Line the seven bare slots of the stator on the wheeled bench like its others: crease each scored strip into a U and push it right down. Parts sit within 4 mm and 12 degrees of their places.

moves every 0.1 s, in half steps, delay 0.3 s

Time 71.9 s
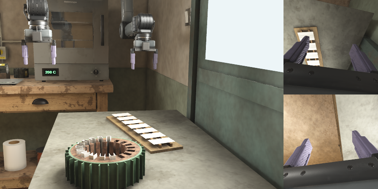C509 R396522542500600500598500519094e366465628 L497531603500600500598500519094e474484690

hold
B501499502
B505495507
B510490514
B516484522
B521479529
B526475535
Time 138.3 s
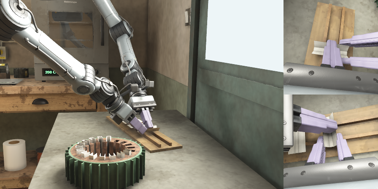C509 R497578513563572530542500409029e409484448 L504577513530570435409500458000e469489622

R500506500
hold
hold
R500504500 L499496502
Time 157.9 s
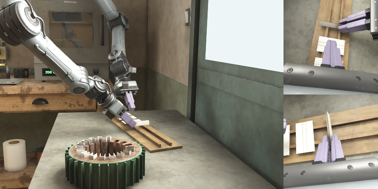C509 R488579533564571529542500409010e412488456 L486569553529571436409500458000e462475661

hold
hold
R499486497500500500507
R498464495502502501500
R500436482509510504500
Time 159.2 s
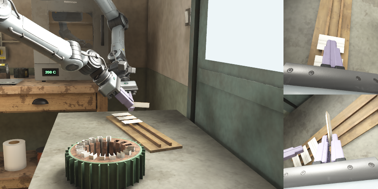C509 R486555516565571527498536407010e400479438 L485569554529571436409500458000e462475661

R491478430548554516500e460470472
R491482430548556516500
R491484430548556516500
R491488430548556516500
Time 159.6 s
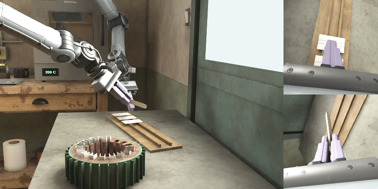C509 R485548501566571524457562434010e390473431 L485569554529571436409500458000e462475661

R491490430546556515500
R491492430547556513500
R491494430547556513500
R493496426548556511500
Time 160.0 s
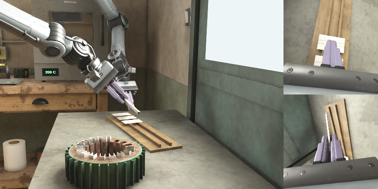C509 R483545485567571522430570484010e381467425 L485569554529571436409500458000e462475661

R493498426548554511500
R490500427549554512500
R490502427549556512500
R491506425548556511500
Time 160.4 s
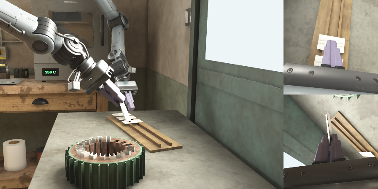C509 R481544469568571518429559539010e375460422 L485569554529571436409500458000e462475661

R491508425547556509500
R490510427547552509500
R490514431542548509500e494486495
R494512448531536506500
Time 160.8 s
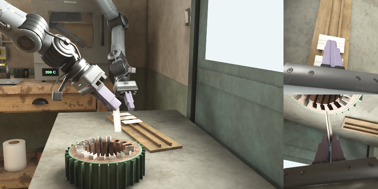C509 R479544452569571516451530582010e371455420 L485569554529571436409500458000e462475661

R497510470519522502500
R498508486510510502500
hold
R500500500500500500500
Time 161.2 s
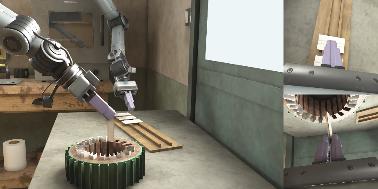C509 R478547439570570513479503598010e369453419 L485569554529571436409500458000e462475661

hold
R502500501499500497500
R516500503501500489500
R531500506503500479500
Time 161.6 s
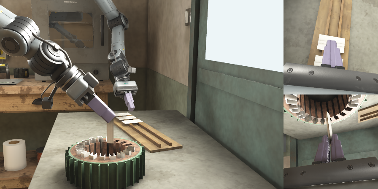C509 R477548438570570513481500598010e369453419 L485569554529571436409500458000e462475661

R536502508504500473500
R535506506504500473500
R525510503503502479500
R516510503502502486500
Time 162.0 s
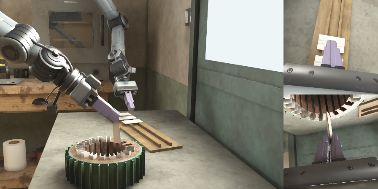C509 R482548439577562514481500598010e369456421 L485569554529571436409500458000e461475661

R508510502502500490500
R502510501501500494500
R500510500
R498510499
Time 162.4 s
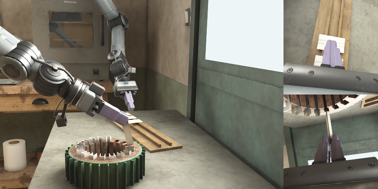C509 R487550440585550516482500598010e370464425 L485569554529571436409500458000e462475661

R496508498
R496508498
R502510501499500506500
R508510502498500513500
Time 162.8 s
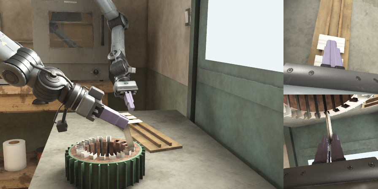C509 R487552440586549515482500598010e371467427 L485569554529571436409500458000e461475661

R513514502496500518500
R512518503497500521500
R512522503499500517500
R511524501498500514500
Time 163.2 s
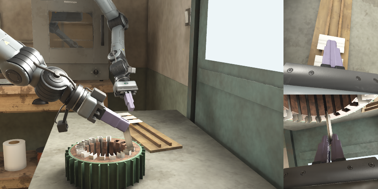C509 R488554440583554515482500598010e372467427 L485569554529571436409500458000e461475661

R508526502497500512500
R507526503498498510500
R506522501499500506500
R503514499500500504500
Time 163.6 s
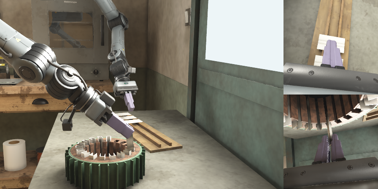C509 R490559440575564514482500598010e377468427 L485569554529571436409500458000e461475661

hold
R502502501
R502500501
hold
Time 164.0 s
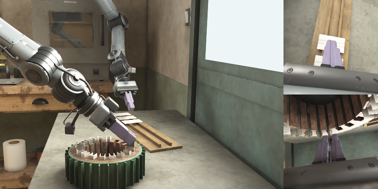C509 R491563441572568514481500598010e380470428 L485569554529571436409500458000e461475661

R500498500500500500510
R500500500500500500504
R500498500
R503486499498500504500
R504474500498500508496
R504470500
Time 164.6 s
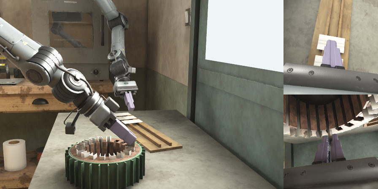C509 R491563441572568514481500598010e380471428 L485569554529571436409500458000e462475661

R504472502499500502497
R503482504
R505492503500500500497
R504502502
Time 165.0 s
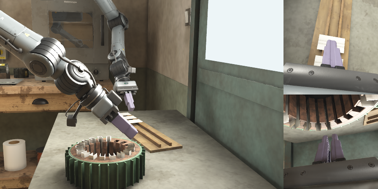C509 R492559441570570513481500598009e380468426 L486569554529571436409500458000e462475661

R502508501
R502516501
R502524501
R500526500
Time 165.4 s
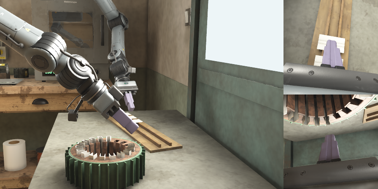C509 R493557441570571513482501598000e380467426 L485569554529571436409500458000e462475661

R498524499
R500518500
R500512500
hold
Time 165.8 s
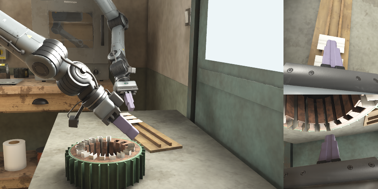C509 R493561441570571513481500598000e382470428 L485569554529571436409500458000e462475661

R501502498500500500510
R502502501500500500508
R504502502
hold
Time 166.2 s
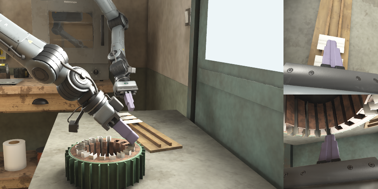C509 R493564441570570513481501598000e382471429 L485569554529571436409500458000e461475661

hold
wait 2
R500486504e501488489
R498468510498498499500
R492450527486482498500
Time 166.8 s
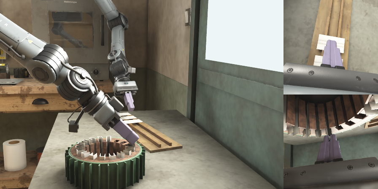C509 R493564441570571513481501598003e382471429 L485569554529571436409500458000e461475661

R487442547469464494540
R488448563460454492540
R489462574453448491540
R491474580451446490540
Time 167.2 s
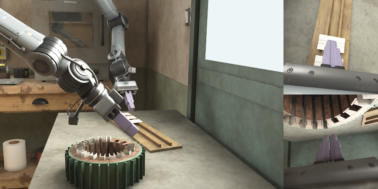C509 R492557444570571513476505597006e381467425 L485569554529571436409500458000e462475661

R490482582454446489540
R490488582454446489533
R492494582452444489500
R494498583453444487500
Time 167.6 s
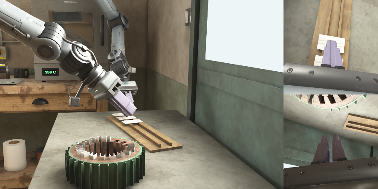C509 R489548460569571516444538573020e380462423 L485569554529571436409500458000e462475661

R491500584453446487500
R491504584453446487500
R491506584453446487500
R494510583453446487500
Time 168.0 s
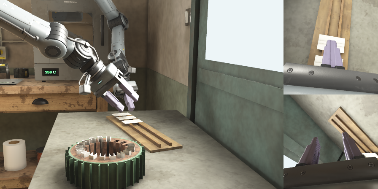C509 R487546478568571519427563527053e382465424 L485569554529571436409500458000e462475661

R494512583454446485500e538526522
R494514583454444485500
R492516582454444485500
R492520582455446483500
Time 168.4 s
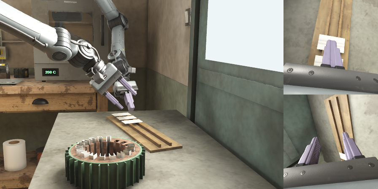C509 R485548497567571522434570473053e388471429 L485569554529571436409500458000e462475661

R493522581455446483500
R495526582453444482500
R496528578454446480500
R495534577456446481500
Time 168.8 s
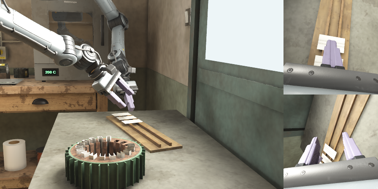C509 R483552515566571525464559428053e397477435 L485569554529571436409500458000e462475661

R493538572455446483500
R494544564458448482500
R497548554462454482500
R496544536475470488500
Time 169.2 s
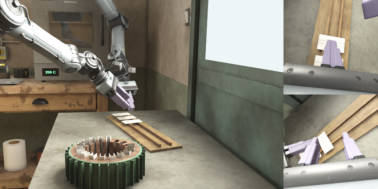C509 R482558533565571528507531405053e407483445 L485569554529571436409500458000e462475661

R499534517489486495500
R498520504
hold
R500500500499500502500
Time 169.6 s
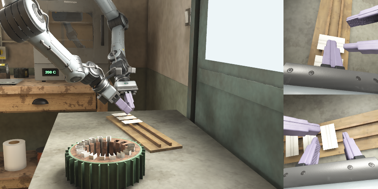C509 R481568545564570530540502409053e417486455 L485569554529571436409500458000e462475661

hold
hold
hold
hold
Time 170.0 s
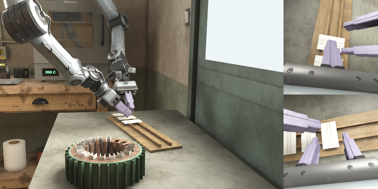C509 R481571545564571530542500409053e417487457 L485569554529571436409500458000e462475661

R498500499
hold
R499502497
hold
R500500500
hold
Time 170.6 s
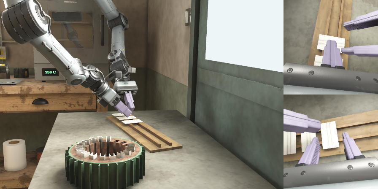C509 R481570545564571530542500409053e417486457 L485569554529571436409500458000e462475661

R500508504 L502506496
R499524511501500498500 L505518489
R498534513 L507526481
R498532508 L509528476
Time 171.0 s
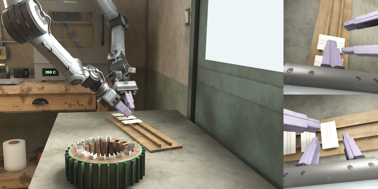C509 R481571545564571530542500409053e417486457 L485569554529571436409500458000e462475661

R500524500500500500495 L511522476
R501516498 L508514484
R500508500 L503508493
R499504502 L501504498
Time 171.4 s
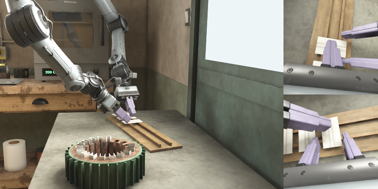C509 R481577547564570530542500409053e417489461 L487574550529571436409500458000e462479656

hold
hold
R500500500500500500494
hold
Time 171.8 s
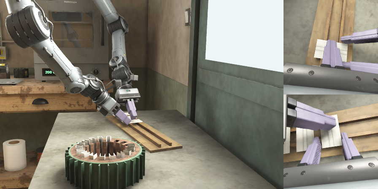C509 R481579547564570530542500409048e417490463 L488576548529571436409500458000e462481654

R500500500500500500494
hold
L501502498
R504500502 L501504498
R505500503 L502506496
L501506498
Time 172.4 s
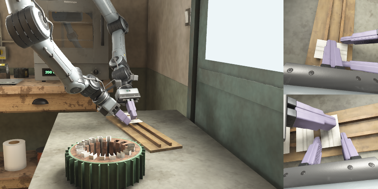C509 R481579547564570530542500409045e417490463 L488576548529571436409500458000e462481654

R502498501 L500506500
R502496501 L499508502
R500494500
R500494500
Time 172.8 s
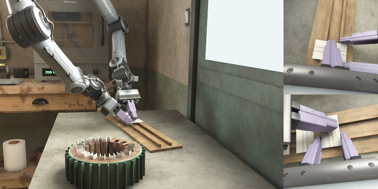C509 R481579547564570530542500409045e417490463 L488577547529571436409500458000e462481653

R500498500
R500500500500500500494 L500504500
hold
R500506500500500500494
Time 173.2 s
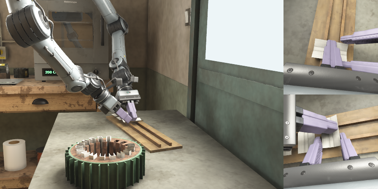C509 R481577547564570530542500409042e417489462 L488578547529571436409500458000e462482653

R500508500
R500512500499500502494
R499508502
R499510502500500500495
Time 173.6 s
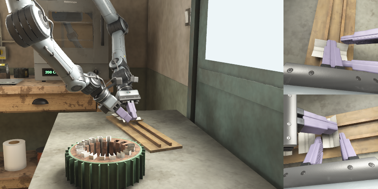C509 R481577547564570530542500409035e417489462 L488578547529570435409500458000e462482653

R499510502
hold
hold
R499508502499500502504
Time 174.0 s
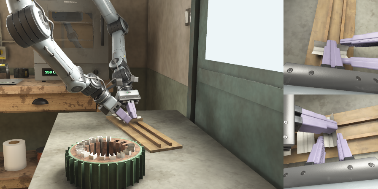C509 R482578547565570530542500409029e417489463 L488578547529570435409500458000e462482652

hold
hold
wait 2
R500502500500500500497
hold
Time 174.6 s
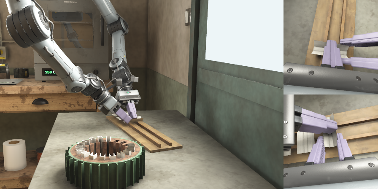C509 R481578547565570530542500409034e417489463 L488578547529570435409500458000e462482653

hold
R500500500
hold
L499500502
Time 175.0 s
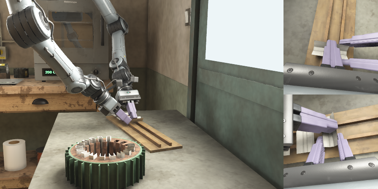C509 R482579547565570530542500409031e417490463 L488578547529570435409500458000e462482652

L497490501
R500500500500500500494 L499476502
L501466503
L496468509
L491476520
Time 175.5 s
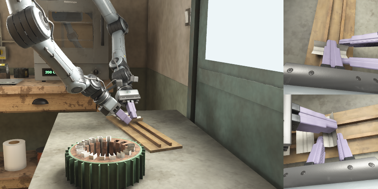C509 R481579547564570530542500409030e417490463 L488577547529571436409500458000e462481653

R499500502500500500494 L483486536
L476490555
R499502502500500500494 L469494565
L470498568
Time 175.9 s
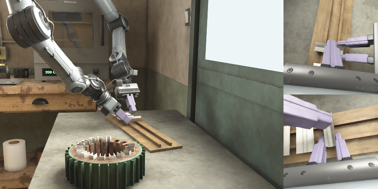C509 R482579547564570530542500409025e417490463 L487570550529571436409500458000e462478658

R498502499500500500496 L472500560
L479502545
R500502500500500500497 L487502527
L495500511
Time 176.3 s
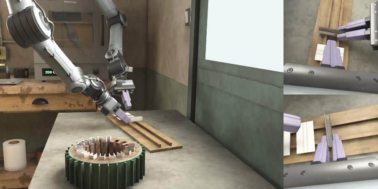C509 R482579548564570530542500409013e417490463 L481569563529571436409500458000e459471667

R500502500500500500497
hold
hold
hold
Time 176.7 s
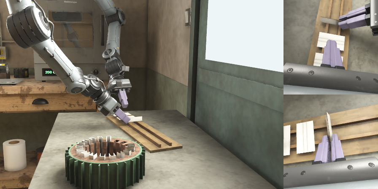C509 R481579548565570530542500409010e417490463 L478569570529571436409500458000e457468671

R499484497
R499464493501502503500
R501436474509510504500
R501416456520520509500e483466428
R498416435533534515500
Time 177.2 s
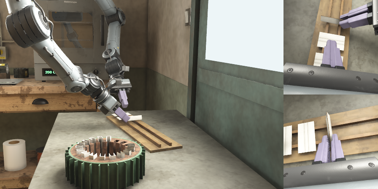C509 R481577547564570530542501409010e417489462 L478569570529571436409500458000e457468671

R497430426542546520500
R496446420547550522500
R495456416550552521500
R497464412550552521500
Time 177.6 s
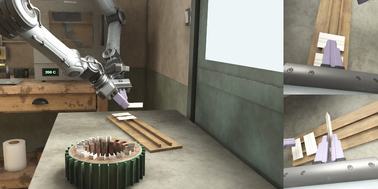C509 R481560536564571530522521405010e413483448 L478569570529571436409500458000e457468671

R495470413551552524500
R495474412550552526500
R495478412548552525500
R495484412549552523500e463452462
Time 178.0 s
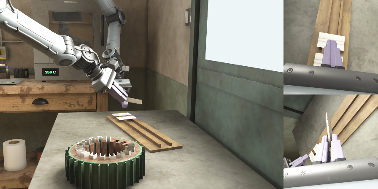C509 R480550517564570531479555419010e399476434 L478569570529571436409500458000e457468671

R495486412549552523500
R499488409548552525500
R496492410550552526500
R496494410550552526500
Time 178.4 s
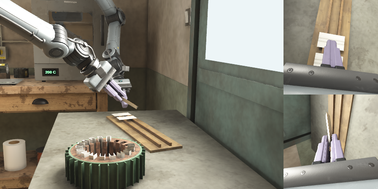C509 R479546498563570533442571459010e389466425 L478569570529571436409500458000e457468671

R494496409547552527500
R494500409547552527500
R494502409548554525500
R495504407548552525500
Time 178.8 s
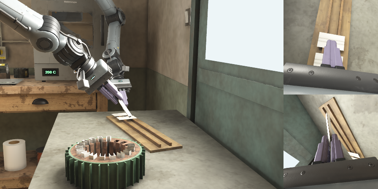C509 R479544477562571534423562513010e381456419 L478569570529571436409500458000e457468671

R495508407547552527500
R497512408545550526500
R497514417542544524500
R496514438530532516500
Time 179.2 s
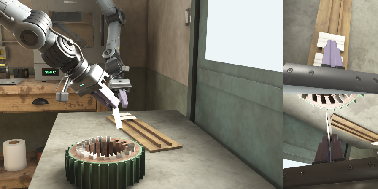C509 R477544457562571535428532561010e377450416 L478569570529571436409500458000e457468671

R498512462517520510500
R499508484508510506500
hold
hold
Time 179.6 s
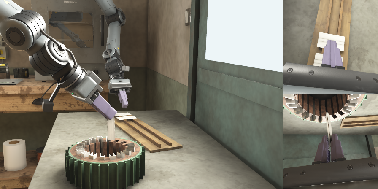C509 R477547441561571536447503585010e376449416 L478569570529571436409500458000e457468671

R500500500
R502500501501500498500
R514500507505500489500
R526502515509500480500
R531504519513500477500
